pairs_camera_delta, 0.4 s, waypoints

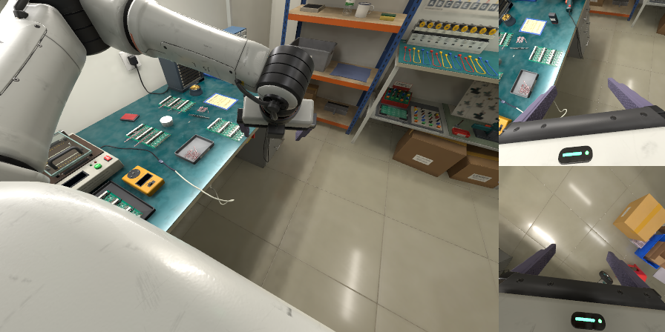R 643 91 399, 9 64 77, 5 76 -64, 128. L 63 -89 494, 6 10 99, 99 9 -7, 128. Base. Head 27 50. Camera 521, 0 -65 -76

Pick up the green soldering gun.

R: position x=+0 y=+0 z=+1 rotation rx=-0.1 ry=+0.0 rz=+0.0 | L: position x=+0 y=+0 z=+1 rotation rx=-0.1 ry=+0.0 rz=+0.0 | base forward=+112 left=+0 turn_left=+0.0 | head pan=-0.2 tilt=+0.0
